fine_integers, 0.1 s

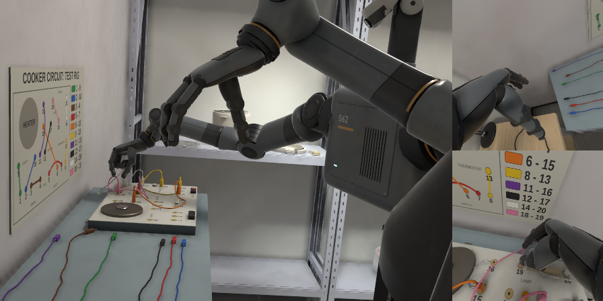R 534 -708 102, 26 38 -89, 87 -49 5, 6, tips 17 30 124, 25 62 124, 6 44 75, -13 41 67. L 547 184 372, 0 0 -100, -100 0 0, 96, tips 17 13 122, 29 -106 123, 6 -107 125, -18 -107 121. Base. Camera 769 811 468, -37 -91 -17, -93 36 8
53413,-70830,10177,-24654,-14693,-6371,625,1652,3020,12405,2489,6226,12450,560,4364,7487,-1313,4053,6654,54719,18357,37216,22214,-22211,-4,9600,1693,1269,12195,2906,-10599,12348,560,-10691,12459,-1799,-10701,12100,0,0,0

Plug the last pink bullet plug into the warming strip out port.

53430,-70804,8932,-24875,-11512,-6907,605,1644,3028,12406,2498,6217,12451,560,4344,7482,-1333,4051,6665,54704,18372,37216,22212,-22211,-2,9600,1693,1269,12195,2906,-10599,12348,560,-10691,12459,-1799,-10701,12100,-3,0,-3
